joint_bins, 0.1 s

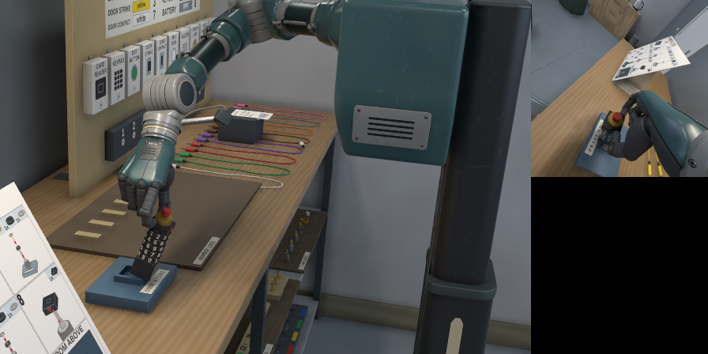R joints 88 41 -112 117 91 -33 -19, 395 22 130, -1 2 -100, 1 100 2, 18, tips 18 23 107, 18 67 108, 6 45 63, -10 44 56, -22 42 50. Torso joints 754. Base. Camera 16 1088 605, 17 -93 -32, -98 -20 6

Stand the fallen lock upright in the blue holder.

128 128 130 122 137 126 126 7 128 128 128 128 128 128 128 128 128 128 128 128 128 128 128 128 128 128 128
